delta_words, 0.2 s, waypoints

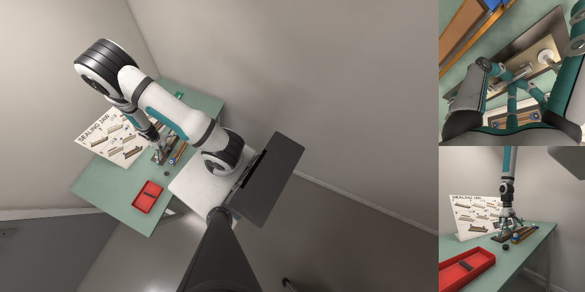R -360 898 341, 0 100 0, -90 0 44, 9, tips 0 -12 132, 111 -36 130, 7 10 132, -7 10 132, -112 -36 129. Base. Camera 927, 0 93 36, 100 0 0

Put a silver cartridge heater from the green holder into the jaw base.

R down 4 close 9t500506496i500500500m499492495r503492494l500500500 B500500500
